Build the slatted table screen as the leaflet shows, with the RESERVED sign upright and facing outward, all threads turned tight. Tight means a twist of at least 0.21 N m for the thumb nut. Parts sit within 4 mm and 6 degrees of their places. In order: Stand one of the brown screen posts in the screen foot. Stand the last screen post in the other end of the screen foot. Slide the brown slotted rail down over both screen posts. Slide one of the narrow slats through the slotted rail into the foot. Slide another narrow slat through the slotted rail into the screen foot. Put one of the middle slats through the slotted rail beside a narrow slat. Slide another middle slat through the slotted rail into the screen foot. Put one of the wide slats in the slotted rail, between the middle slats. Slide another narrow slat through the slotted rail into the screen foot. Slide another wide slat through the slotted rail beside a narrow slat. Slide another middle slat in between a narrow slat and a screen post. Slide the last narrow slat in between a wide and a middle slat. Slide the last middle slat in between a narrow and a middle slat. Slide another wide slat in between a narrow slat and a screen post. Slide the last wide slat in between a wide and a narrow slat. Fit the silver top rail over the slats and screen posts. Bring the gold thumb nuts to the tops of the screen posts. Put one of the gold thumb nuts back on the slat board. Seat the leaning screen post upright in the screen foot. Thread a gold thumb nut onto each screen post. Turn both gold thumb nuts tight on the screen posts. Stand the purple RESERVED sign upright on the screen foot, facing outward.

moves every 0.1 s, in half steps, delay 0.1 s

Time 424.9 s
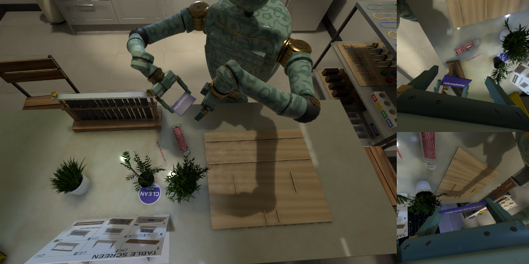C562 R477674381563569466566474570099e424661463 L500663367465593514462500408110e586640349

R407462570549572476500
R408460569546574476500
R404462570545576475500
R405466569542576472500
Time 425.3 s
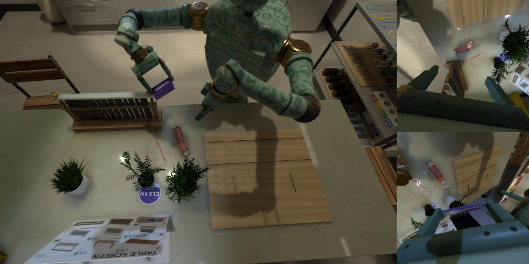C562 R457666395554573458583446513099e419651484 L500663367465593514462500408110e586640349

R403480568539578470500
R403502568537578469500
R403524568536578467500
R403536565534578466500
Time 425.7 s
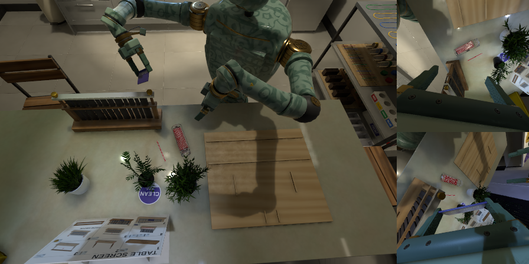C562 R436665409543575451559435452099e419646503 L500663367465593514462500408110e586640349

R405542563530578465500
R406544565525578464500
R406546565523578464500
R405546566521580463500
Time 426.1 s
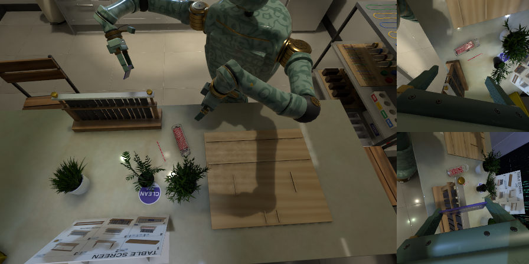C562 R416674423533576444502441420099e423647518 L500663367465593514462500408110e586640349

R406546565519580461500
R407548563516578459500
R417556548512578458500
R434572525511580457500
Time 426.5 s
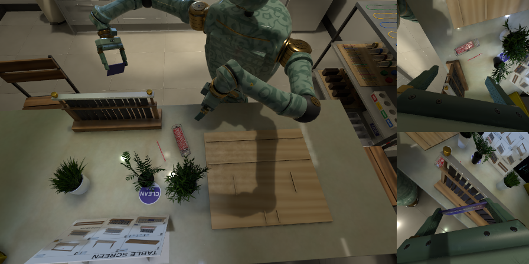C562 R398683435522577440448457426099e428647527 L500663367465593514462500408110e586640349

R452590501508578457500
R466604482505576457500
R475614471503568463500
R479614469499550473500 L500500500
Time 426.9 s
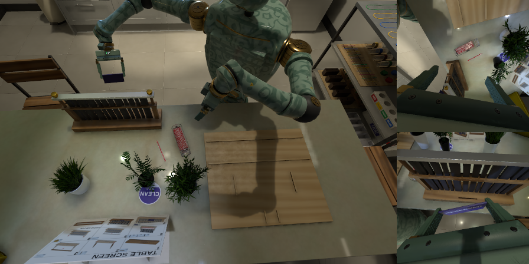C562 R386704436509575435404490475099e428649527 L500663367465593514462500408110e586640349

R483612465499530483500
R489606454500514494500e475532434
R494584448500504500500
R498554446
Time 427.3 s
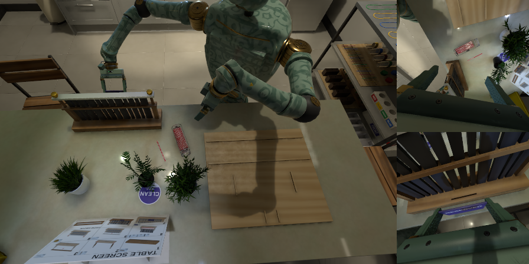C562 R383728428504575433400501494099e423655517 L500663367465593514462500408110e586640349

R505534460
R504512477
R504502493
hold
